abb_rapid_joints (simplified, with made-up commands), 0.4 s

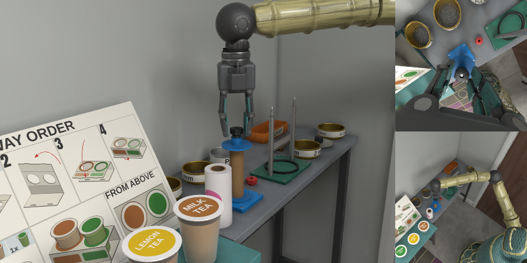R joints 120 15 73 83 -60 -86 -76, 760 98 195, -1 1 -100, -64 -77 0, 39. Torso joints 448. Camera 168 714 462, 73 -61 -31, -65 -76 -4
MoveAbsJ [119.9,14.7,73.5,83.5,-59.8,-85.8,-76.5], v10, fine, tool0;
g_MoveTo 38.6;
Set_torso [448.2];

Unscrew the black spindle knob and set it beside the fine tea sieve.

MoveAbsJ [125.0,12.9,66.0,83.7,-53.9,-80.9,-30.2], v80, fine, tool0;
